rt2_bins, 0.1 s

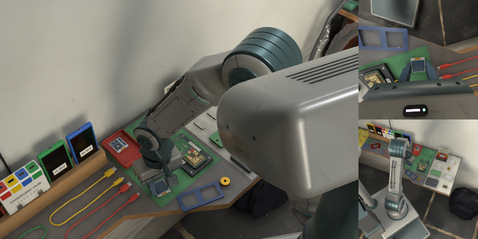R 357 299 13, 0 1 -100, -35 94 1, 36. Base. Camera -243 313 952, 65 -8 -75, -16 -99 -4

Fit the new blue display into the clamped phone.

0 128 128 134 128 128 128 183 128 128 128
